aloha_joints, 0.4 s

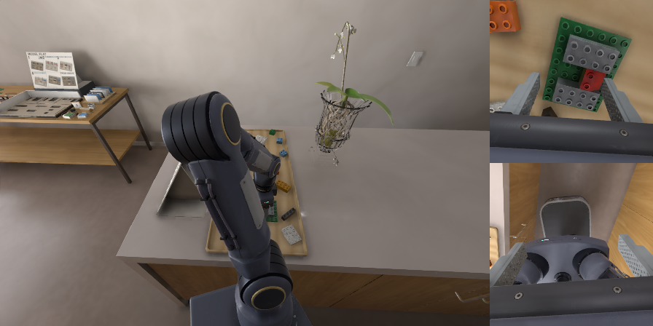R joints -41 18 1 59 -17 115 36, 367 -77 446, 0 0 -100, 0 -100 0, 110. L joints -5 -12 -65 130 -31 42 133, 150 454 63, 1 -1 -100, 11 99 -1, 73. Torso joints 580. Base. Head 76 44. Camera -10 81 678, 17 70 -70, 97 -24 0
[-0.089, -0.215, -1.141, 2.261, -0.540, 0.728, 2.317, 0.67, -0.715, 0.319, 0.016, 1.034, -0.290, 2.013, 0.635, 1.00, 0.580, 0.000, 0.000, 0.000, 1.326, 0.769]

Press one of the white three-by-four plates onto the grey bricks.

[0.300, -0.431, -1.031, 2.349, -0.654, 0.770, 2.638, 0.67, -0.715, 0.320, 0.016, 1.033, -0.291, 2.012, 0.635, 1.00, 0.580, 0.000, 0.000, 0.000, 1.326, 0.769]
